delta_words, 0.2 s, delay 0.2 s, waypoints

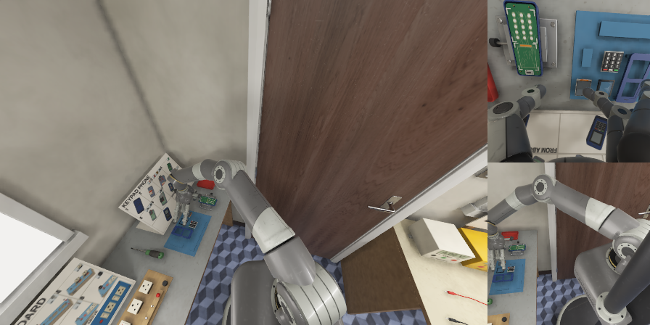R -342 933 536, 0 100 0, -25 0 -97, 69, tips 0 -55 176, 30 124 157, 0 37 178, -30 124 157. Base. Camera 999, 0 71 70, 100 0 0

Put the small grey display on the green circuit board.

R left 7 down 3 near 11 tipnear 1 ccw 1 close 19t500511500i500500500m500488500 B500500500
